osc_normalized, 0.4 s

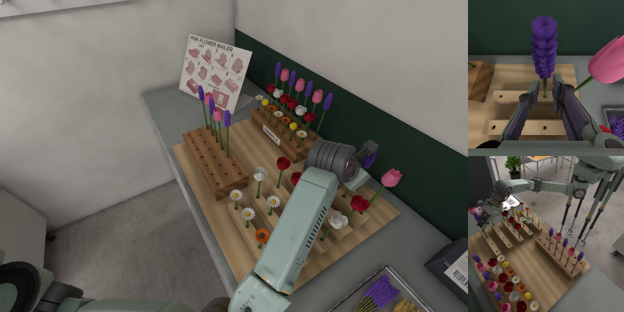R 1004 -77 168, 70 1 -71, 1 -100 0, 24. Base. Camera 549 -226 645, 31 60 -74, 88 -47 -2

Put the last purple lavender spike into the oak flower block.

[0.036, 0.004, -0.020, 0.000, 0.000, 0.000, 0.60, 0.000, 0.000, 0.000]
